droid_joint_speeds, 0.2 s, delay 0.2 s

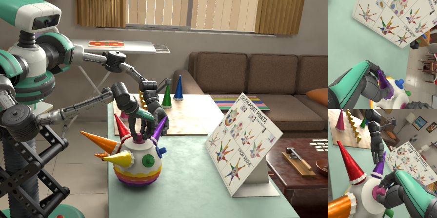R joints 76 39 -52 80 86 -76 -29, 596 -141 188, 1 0 -100, 47 88 1, 17, tips 15 30 124, 22 63 125, 4 62 126, -12 56 121, -28 59 109. L joints 84 40 -84 87 85 -36 121, 633 9 161, 16 -96 -23, -59 -28 76, 28, tips 17 -23 124, 21 -65 126, 4 -67 125, -12 -60 122, -28 -87 110. Torso joints 238. Base. Camera 977 -1317 801, -22 90 -37, 96 27 7

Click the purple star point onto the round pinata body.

[-0.05, 0.15, -0.08, 0.45, -0.61, 0.15, 1.21, 0.63, 0.000, -0.046, 0.001, 0.000, 0.047, 0.000, 0.000, 0.046, 0.000, 0.000, 0.054, 0.000, 0.000, 0.057, 0.000, 0.06, 0.40, 0.13, 0.20, 0.15, -0.23, -0.13, 0.50, -0.004, 0.059, 0.002, 0.000, -0.063, 0.000, 0.000, -0.046, 0.000, 0.000, -0.064, 0.000, -0.001, -0.042, -0.017, 0.000, 0.000, 0.000, 0.00]
